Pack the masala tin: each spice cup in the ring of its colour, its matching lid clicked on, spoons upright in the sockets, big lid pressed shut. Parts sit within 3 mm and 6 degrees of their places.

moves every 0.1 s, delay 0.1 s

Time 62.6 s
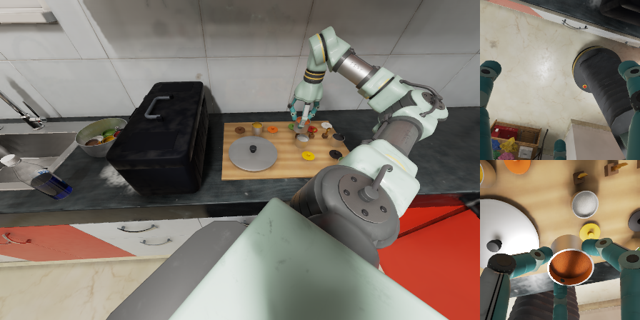C548 R553589382500600501575500434047t500481646i533519647m467520647e600553335 L374528278500600500567500574142t500582647i571459647m429459647e393492214 E452548

R434479464
R435479465500504500500
R435479465
R435478465500504500500
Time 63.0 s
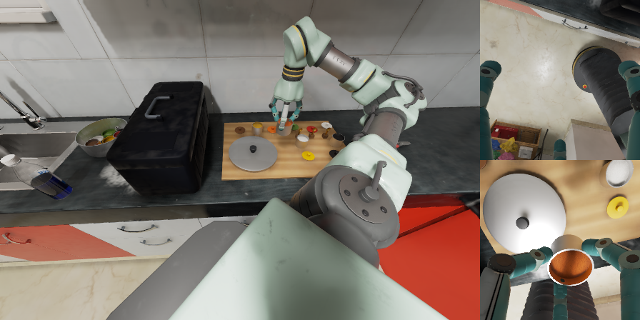C548 R532583372500600501573500431047t500481646i533519647m467520647e591550343 L374528278500600500567500574142t500582647i571459647m429459647e393492214 E452548

R434478465
R434478464499504501500e448482532
R434479464499503501500
R435479464499504501500
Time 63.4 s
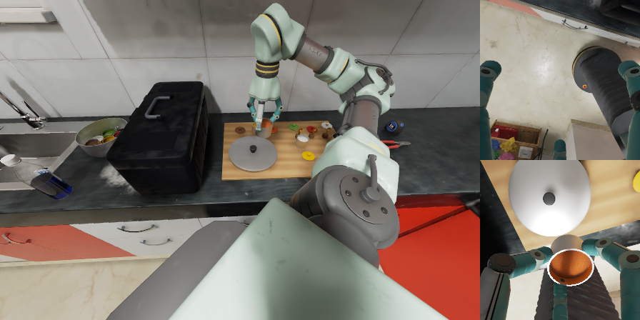C548 R512577361500600500570500429047t500481646i533519647m467520647e576545353 L374528278500600500567500574142t500582647i571459647m429459647e393492214 E452548

R435479464500503500500
R435478465500504500500
R435479465500504500500
R434479465e424480513
